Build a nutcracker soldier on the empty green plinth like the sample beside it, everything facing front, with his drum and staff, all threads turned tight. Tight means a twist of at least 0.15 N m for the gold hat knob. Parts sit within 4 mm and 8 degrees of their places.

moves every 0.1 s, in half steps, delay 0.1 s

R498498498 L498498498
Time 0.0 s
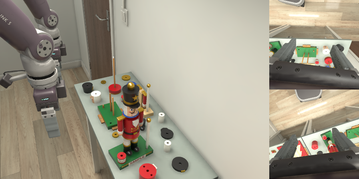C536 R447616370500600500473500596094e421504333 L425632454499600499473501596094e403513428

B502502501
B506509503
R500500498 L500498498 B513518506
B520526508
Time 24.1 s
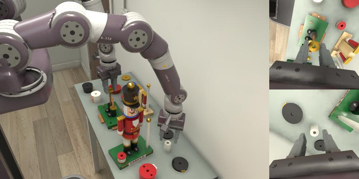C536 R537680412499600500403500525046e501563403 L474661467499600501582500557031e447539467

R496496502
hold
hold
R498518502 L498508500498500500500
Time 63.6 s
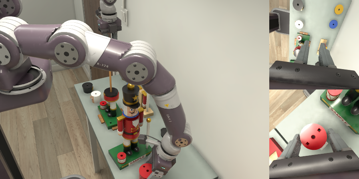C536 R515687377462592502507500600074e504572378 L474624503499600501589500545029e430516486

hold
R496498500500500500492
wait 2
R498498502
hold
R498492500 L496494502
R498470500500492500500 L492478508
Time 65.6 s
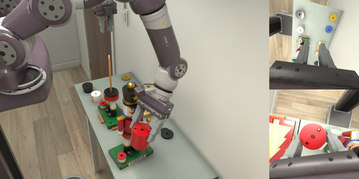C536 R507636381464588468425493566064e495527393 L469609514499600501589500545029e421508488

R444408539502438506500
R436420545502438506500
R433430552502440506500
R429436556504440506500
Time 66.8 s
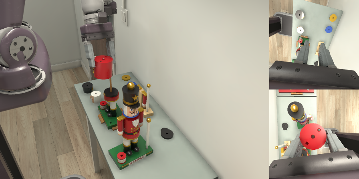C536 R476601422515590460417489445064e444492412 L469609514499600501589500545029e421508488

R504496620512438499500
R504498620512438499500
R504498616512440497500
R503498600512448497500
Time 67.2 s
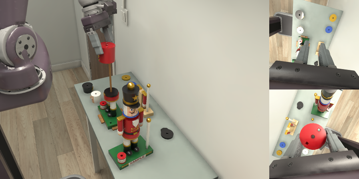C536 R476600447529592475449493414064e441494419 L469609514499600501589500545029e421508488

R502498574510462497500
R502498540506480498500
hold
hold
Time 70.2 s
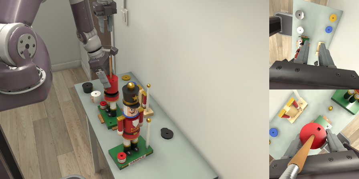C536 R476647463535593492478500402063e448528446 L469609515499600501589500545029e421508488

hold
hold
R500498498500502500510
R500498498500502498508
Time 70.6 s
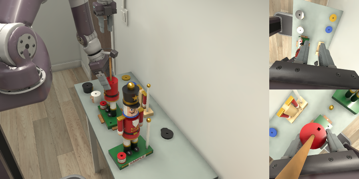C536 R476650463535593492478500402063e448530447 L468609514499600500589500545029e421508488

R500496496
R498478496
R498458496 L500500496
R500452496 L513508487498500498500
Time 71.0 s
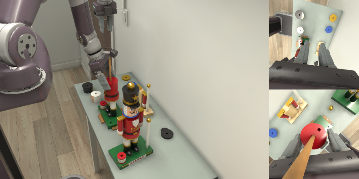C536 R476649463536593492478500403071e448528447 L469609515499600500589500545029e421508488

R500454496 L529522476496500498500
R502450496 L546548468494500496500
R508444498500502502500 L558572461490500495505
R518440497500510508500 L560584457490500495500
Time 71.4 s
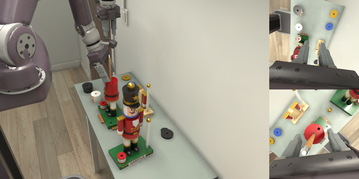C536 R476640463536593492478500403071e446520443 L473613512500600498589501545029e427512489

R528440497503522516500 L560586457490500493500
R542450496507542524500 L560586457490500493500
R554466497511558525465 L560586457490500493500
R564484501513564523500 L562586457490500493500
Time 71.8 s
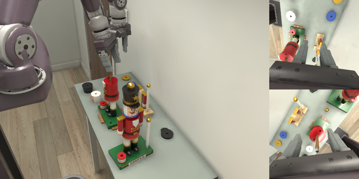C536 R482626463525596490462500408071e451511436 L487633503503599490589501545034e440526490

R570496500513568519500 L560586457490500493500
R572512500513570511500 L560584457490500493500
R570526502510570507500 L556580459490500493500
R568538502508570504500 L546568466490500493500
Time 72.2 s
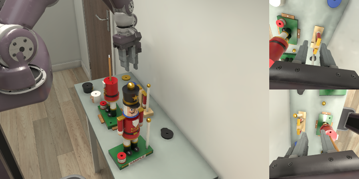C536 R497625464506600492423499437036e465515433 L500652494507598482590502544034e450545490

R564546503508570502500 L535550474494500492500
R562552503510572501500 L519526485
R558552503510568499500
R542550502510558497500
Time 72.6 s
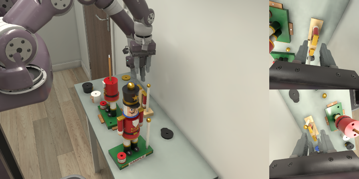C536 R512635465499600497401499484036e476527433 L508664489510597478590501544034e454558488

R524546501510542497500
R510530501508522498500 L498498500498500500500
L498498500
hold
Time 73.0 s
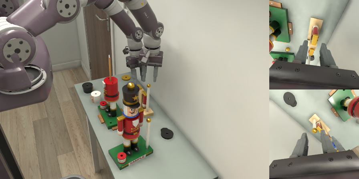C536 R519644466499600503401499516036e482536432 L508663488511597477590501544034e454558488

hold
R496498498500500500500
R498500498
R496516498
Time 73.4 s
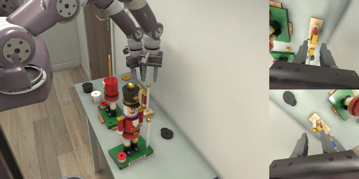C536 R519645466500600504401499516036e482536432 L508663489510597477590501544034e454558489

R494532500
R494540500
R498538500
R498528500
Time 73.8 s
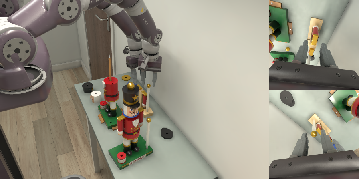C536 R518652466500600503401499516036e483540433 L508663489510597477590501544034e454558489

R498518498
R498508498
hold
hold
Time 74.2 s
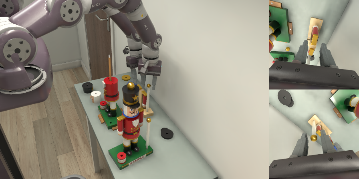C536 R518655466500600503401499516036e484544434 L508663489510597477590501544034e454558489

R498498500500500498477
hold
R498498498500500500500
hold
hold
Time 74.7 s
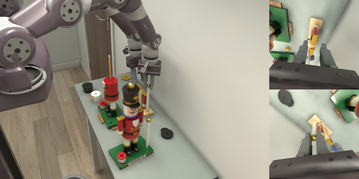C536 R518655466500600503401500516017e483544434 L508663489510597477590501544034e454558489

hold
R498470496
R492442492
R463438480500502500500
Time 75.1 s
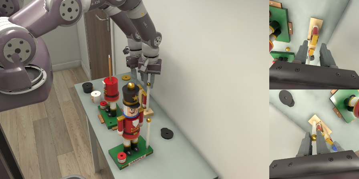C536 R518653466500600504401500516017e483542433 L508664489510597477590501544034e454558489

R430452468498504500500
R408460459498504502500
R400466455496506502500
R397468453496506502500
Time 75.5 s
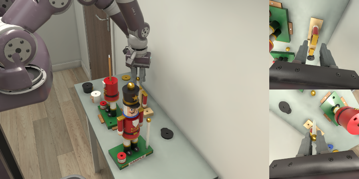C536 R504642459501600503402500519017e476527431 L508663489510597477590501544034e454558489

R397468453496506502500
R399468453
R404476457496504502500
R432512471496506502500
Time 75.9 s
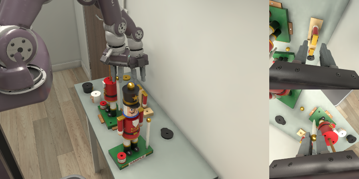C536 R483635449501600501402501522017e465514428 L508664489510597477590501544034e454558489

R463550486496506500500
R488566497498504500500
R498556500500504500500
R498534498
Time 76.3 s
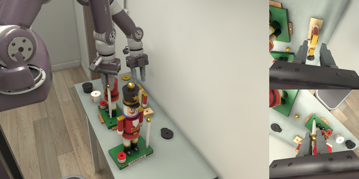C536 R476645447500600499403501526017e464518432 L508664489510597477590501544034e455558489

hold
R496498496
hold
hold
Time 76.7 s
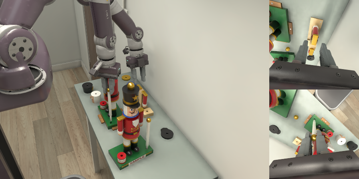C536 R476648447501600499404501527017e465522434 L508663488511597477590501544034e454558489

R498506500498500502500
R498514500
R498510500
R498502500
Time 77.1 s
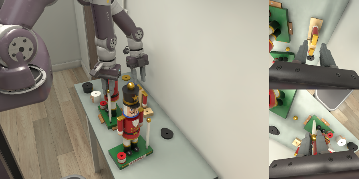C536 R476650447499600498404500527017e466523435 L508664489510597477590501544034e454558489

hold
hold
L498516500500498500500
R500500498 L500534500500496500500
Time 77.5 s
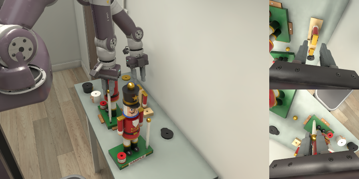C536 R476650447500600498404500527017e466524435 L508664489511597477590501544034e454558489

R500504500 L500534500500496500500
R498508500 L498524498
R498510498 L498510498
R498510498 L498502498500500500477
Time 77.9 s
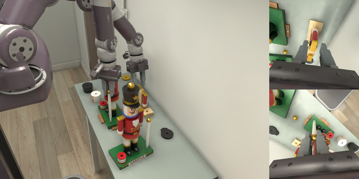C536 R476651447499600498404500527017e466525435 L508671489511597477589501546034e455564489

R498510498
R498512498
R498512500
R500510500
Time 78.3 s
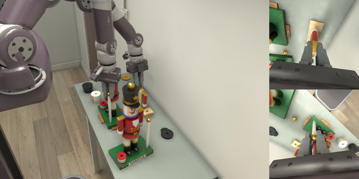C536 R476653447500600498404500527017e467527436 L508671489510597477589501546015e455565489

L500498500500500500495
R498500498
hold
hold
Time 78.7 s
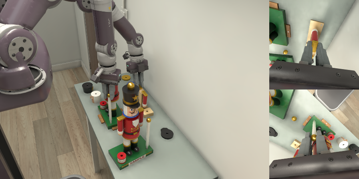C536 R476655447499600498404500527017e468528437 L508671489510597477589502546015e455565489

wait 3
R500500500
hold
R498498500
hold
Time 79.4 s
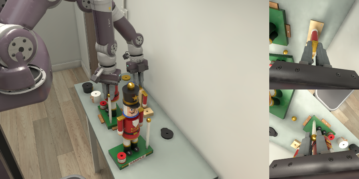C536 R476655447499600498404500527017e468529437 L508671489510597477589502546015e455565489

hold
R498500498500500500522 L498468502504500500500
L494438502506500500500
R498498498 L480418499510500503500
